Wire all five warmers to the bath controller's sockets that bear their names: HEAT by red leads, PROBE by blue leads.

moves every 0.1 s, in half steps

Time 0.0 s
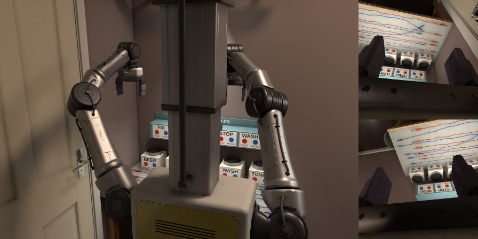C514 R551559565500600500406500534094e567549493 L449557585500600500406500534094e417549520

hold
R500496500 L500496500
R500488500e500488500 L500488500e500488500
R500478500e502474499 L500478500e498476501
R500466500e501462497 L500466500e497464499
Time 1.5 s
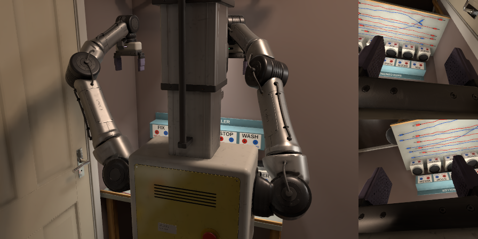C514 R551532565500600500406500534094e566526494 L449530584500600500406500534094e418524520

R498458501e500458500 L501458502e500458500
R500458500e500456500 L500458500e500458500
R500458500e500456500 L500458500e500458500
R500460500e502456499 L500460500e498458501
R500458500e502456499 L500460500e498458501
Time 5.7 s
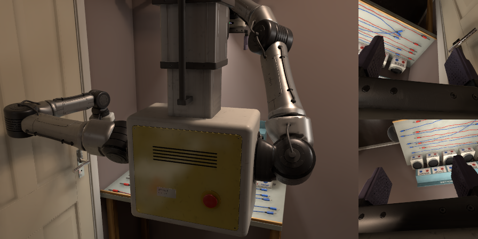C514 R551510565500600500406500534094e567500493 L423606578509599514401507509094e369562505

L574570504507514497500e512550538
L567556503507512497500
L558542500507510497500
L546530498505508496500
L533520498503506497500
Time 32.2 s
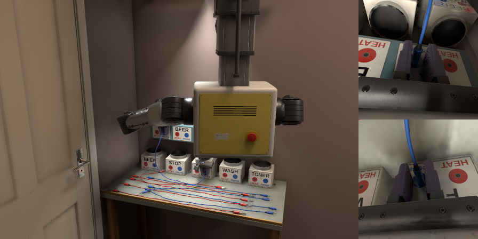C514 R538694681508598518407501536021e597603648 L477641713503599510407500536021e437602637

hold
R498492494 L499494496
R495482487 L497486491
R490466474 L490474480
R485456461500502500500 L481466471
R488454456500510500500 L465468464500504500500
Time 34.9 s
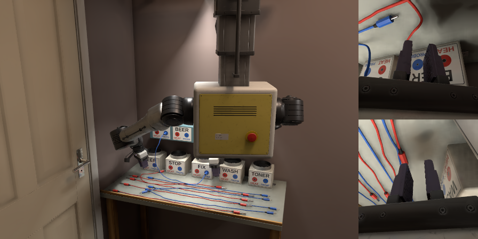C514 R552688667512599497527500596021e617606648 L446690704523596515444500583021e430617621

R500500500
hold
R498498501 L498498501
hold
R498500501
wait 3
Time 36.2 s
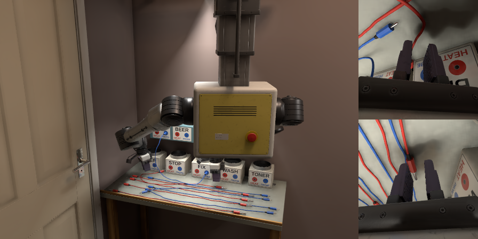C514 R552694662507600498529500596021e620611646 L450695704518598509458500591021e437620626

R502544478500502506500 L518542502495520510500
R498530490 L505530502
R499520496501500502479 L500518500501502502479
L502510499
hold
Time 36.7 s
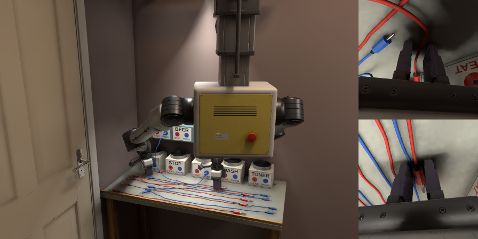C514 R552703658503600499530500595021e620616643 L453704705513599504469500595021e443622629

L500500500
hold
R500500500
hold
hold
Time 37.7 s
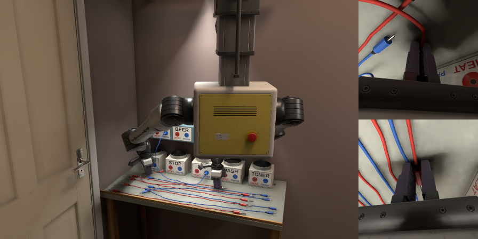C514 R553703659503600499530500595013e620616643 L453703704513599505469500595003e442622628

R505500519 L464484484498488501500
R503500514 L461490481500482500500
R502500506502500499510 L464496477500476500500
R501500502502500499506 L474500476500472500500
R500500500 L482500475500470500500
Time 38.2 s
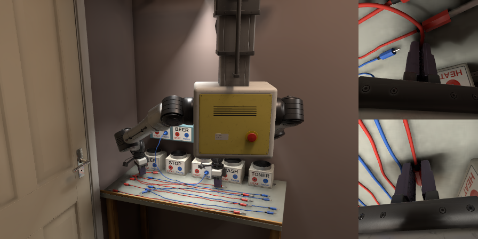C514 R554703662503600500530499595013e620616643 L443700699512599506453500588003e434620622

L488500474500470500500e471490474
R500500500499500498500 L491500476500472500500
R500502500497500493500 L493500481500480500500
R500504500496500489500 L496500489500488500518
R500502500496500489500
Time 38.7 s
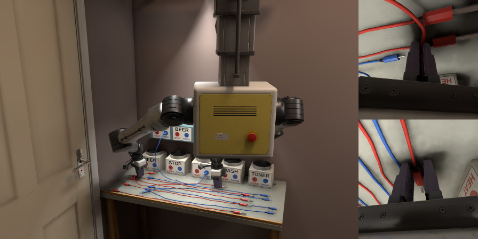C514 R554704662508600498530500595019e618616644 L441700694510599509435500576003e428619617

R500502500497500491500
hold
hold
hold
R500500500500500500481
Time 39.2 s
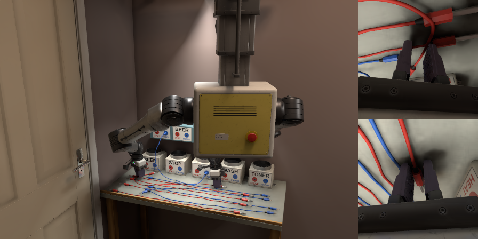C514 R554704662512599496530500595019e615616644 L441700694510599509435500576021e428618617

hold
hold
hold
hold
hold
L500494500
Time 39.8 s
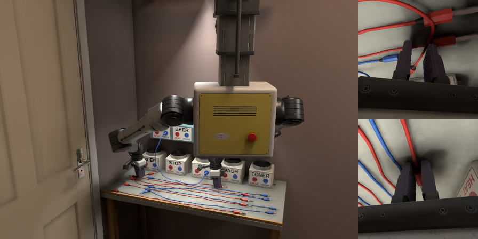C514 R554704662512599496530500595013e615616644 L441700694510599509435500576021e428618617

L500484500
L501472508501500497500
L506466521503502497500
L510466539502506495500
L518472553504508494500
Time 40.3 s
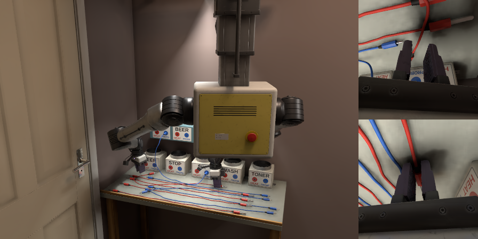C514 R554704662512599496530500595013e615616644 L442694698512599510436500577021e428616618

L517478558504508494500
L515486546504506494500
L508492527503504497500
L502496512
hold
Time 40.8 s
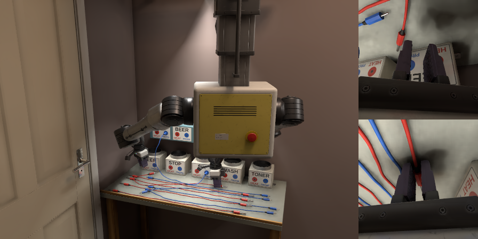C514 R554704662512599496530500595013e615616644 L445690708517598512440500580021e434617625

hold
hold
L509510497500504500500
L521522492500510500500
L538538488500518500500
L544546488500522500500
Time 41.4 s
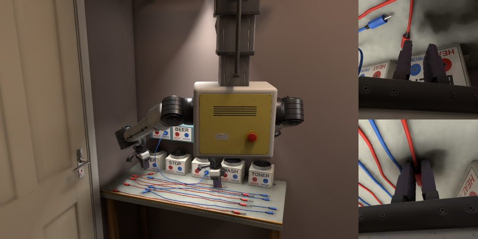C514 R554704662512599496530500595013e615616644 L449694706517598511446500584021e436619625

L539548490500518500500
L523540493500512500500
L509528497
L502518499
hold
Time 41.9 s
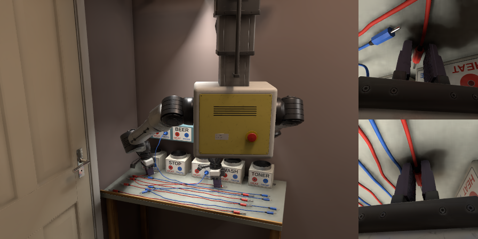C514 R554704662512599496530500595013e615616644 L455703705518598509454500589021e441623627

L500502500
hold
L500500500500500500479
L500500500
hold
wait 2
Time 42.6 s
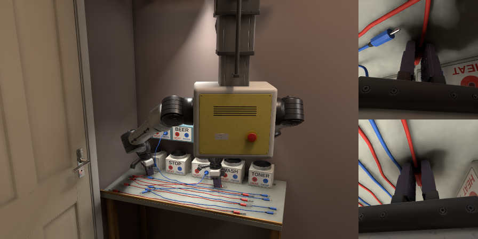C514 R554704662512599496530500595013e615616644 L455704705518598509454500589014e442623627

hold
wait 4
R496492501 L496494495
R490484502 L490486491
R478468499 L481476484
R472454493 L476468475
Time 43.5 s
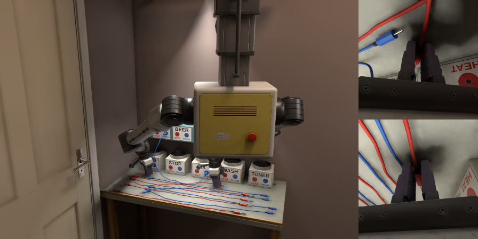C514 R552702662512599496530500595013e614614645 L453702704518598509454500589013e438622624

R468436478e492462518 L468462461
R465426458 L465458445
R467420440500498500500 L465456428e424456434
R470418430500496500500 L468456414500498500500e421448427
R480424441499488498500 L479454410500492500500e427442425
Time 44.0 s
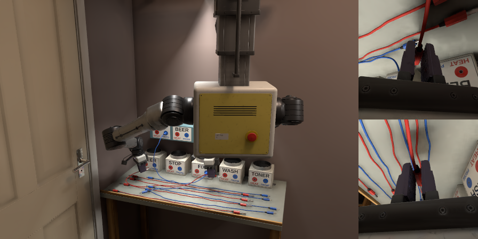C514 R543681651512599497528499596013e613604649 L444690687518598510454499589013e420612609

R487432460497478499500 L495454408499482498500
R498442488498466501500 L513454410499472498500
R507452508500456500500 L530456414499462498500
R514458520499448498500 L547462427499456498500
R514460525499444498500 L557474442499454498500
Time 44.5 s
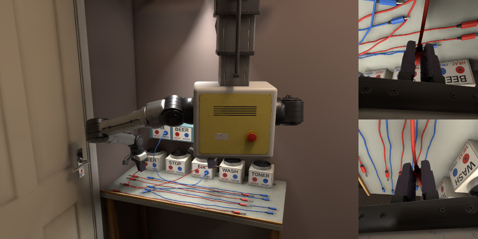C514 R543667647513599501496500600013e614594652 L448678665515598514432500573013e407598593

R514460527500444500500 L569490468500452500500
R514460527500446500500 L576504491500452500500
R514458527500446500500 L578516514500458500500
R514458527500444500500 L569522530500466500500
R514460527500444500500 L554526546500476500500
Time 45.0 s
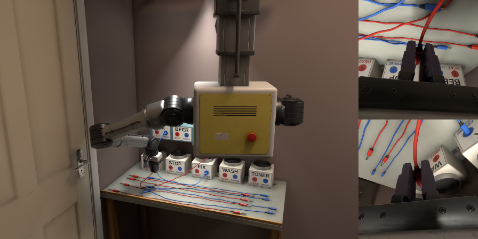C514 R546657654511599506452500588013e619583654 L465679662509598519410500544013e412608597

R514460525500446500500 L543530557500486500500
R512460526500446500500 L532532563
R512460527500446500500 L529532566
R514462531500450500500 L525532567
R518468536500456500500 L525532567
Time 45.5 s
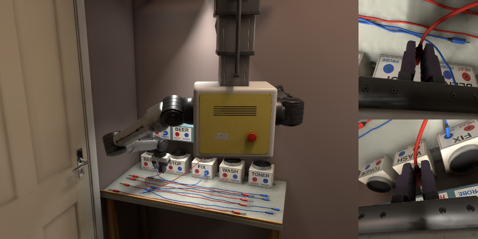C514 R550645661506599511414500551013e625573654 L476688680507598519407500536013e424620609

R518476542500468500500 L523530562
R519486546500480500500 L520526554
R515494541500490500500 L515518541
R511498530 L510512526
R506500515 L504506511
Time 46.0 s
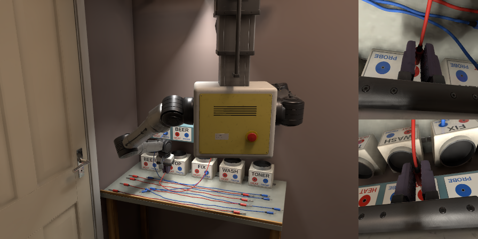C514 R554642672504599512407500536013e629571653 L481694692507598519407500536013e435626617

hold
hold
hold
hold
hold
hold
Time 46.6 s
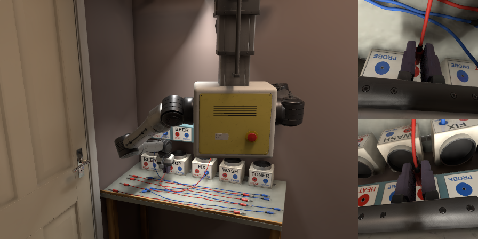C514 R555642672504599512407500536013e629571653 L481694693507598519407499536013e435626617

L501500502498500501500
L502498506494500500500
L505498507492500501500
L503498507491498503500
L503500507493498503500
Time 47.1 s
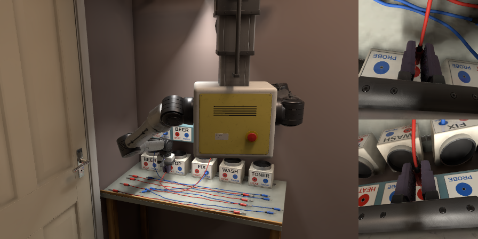C514 R555642672504599512407500536013e629571653 L481694694506599514407500536013e437626620

L503500509496500501500
L503500509
L503500509
L503500509
L504500511e506494511
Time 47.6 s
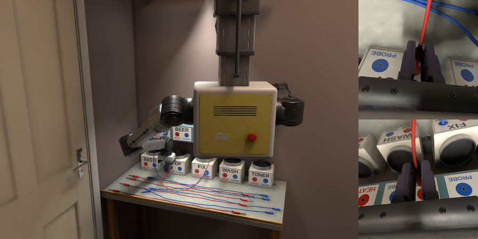C514 R555642672504599512407500536013e629571653 L482694696505599512407500536013e440626622

hold
L501500504
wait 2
R501500502 L501500502
R502500506 L501500504
R501500508 L504500505
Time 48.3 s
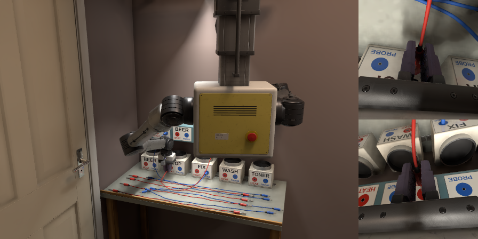C514 R555642672504599512407500536013e629571653 L482694697505599512407500536013e441626624

R502498510 L505500509
R504498511 L506500511
R507498512499500498500 L505500513500500500500
R507500514 L506500515
R505498513 L506498515
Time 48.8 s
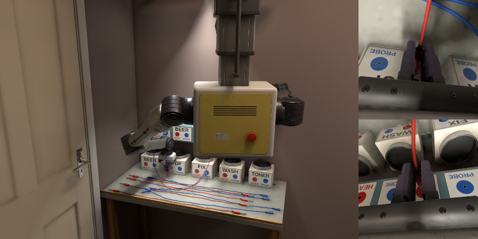C514 R555642675505599511407501536013e629571653 L483694698505599511407500536013e442626625

R505500513 L508496516
R506500515 L509496518504500499500
R506500515 L510496520
R506498515 L510494522506500498500
R506498517 L511494524
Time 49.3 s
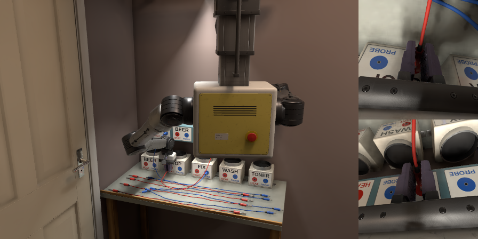C514 R556642677505599511407501536013e629571653 L483694699504599511407500536013e443626626

R507498519 L512494526
R507498519 L512494527
R508498521 L513492529507500497500
R508496522 L514492531
R509496524504500499500 L517490534
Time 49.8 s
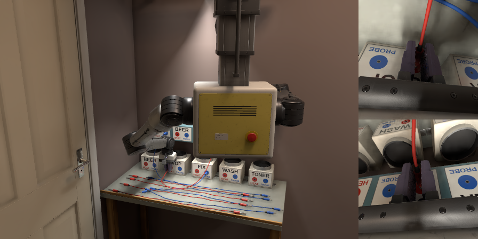C514 R557642679505599511407501536013e630571653 L483694699504599510406500535013e444626627

R512496527 L518490538509500497500
R513496529 L519488540
R514496533506500500500 L520488542511502494500
R515494535 L521486544
R514494533507502497500 L518486536
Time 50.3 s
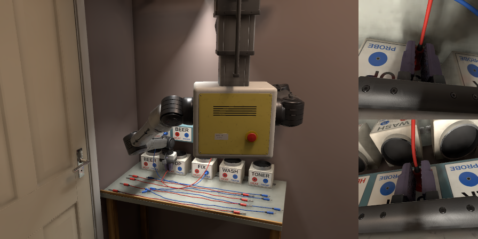C514 R558642681504599511406500535013e630571653 L484694701505599512407500536013e445626628

R514494533 L521486539509500497500
R518492536 L522484541
R518492536 L522484543
R518492536 L522484543
hold
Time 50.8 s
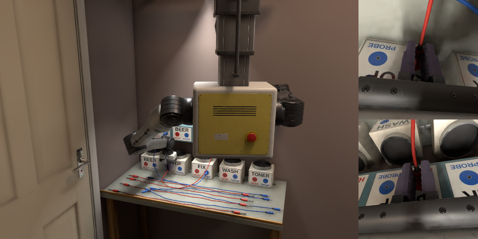C514 R558642681505599511407500536013e630571653 L484694701505599513407500536013e446626628

hold
L524482547509500497500
L527480550
L528480552
hold
hold
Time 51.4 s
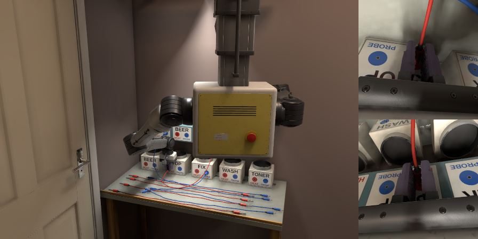C514 R558642681505599511407500536013e630571653 L484694701505599514407500536013e446626628

R509496518506500498500
R501498504502500499510
R500500500500500500508
R500500500
hold
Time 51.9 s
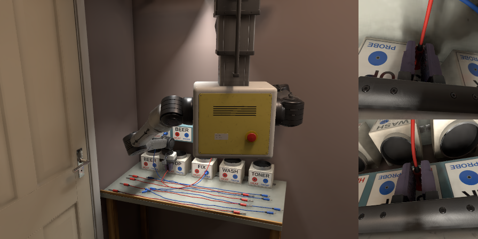C514 R558642681504599511407500536013e631571653 L484694702506599514407500536013e445626627

hold
R506492515
L526480548
L520484537
L514490525504500499500
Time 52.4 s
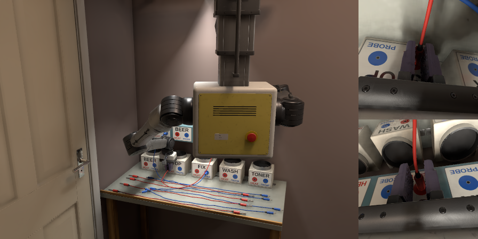C514 R557643680504599511407500536021e630571653 L484694702506599514407500536013e445626627

L506494511502500499500
L503498501500500500500
L502500499
hold
hold
